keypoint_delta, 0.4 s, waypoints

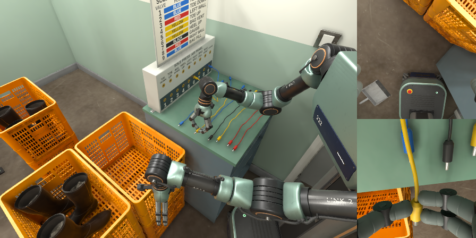R 88 764 658, -13 96 -26, 76 -8 -65, 6, tips 0 -13 130, 12 10 131, -12 11 132. L -67 768 310, 0 100 0, 6 0 100, 126, tips 0 75 145, 12 -74 147, -12 -74 147. Base. Camera 823, -1 72 69, 100 2 0

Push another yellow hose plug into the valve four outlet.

R505471467487501527463502524t500515490i500489493m500486492 L500500499 B500500500
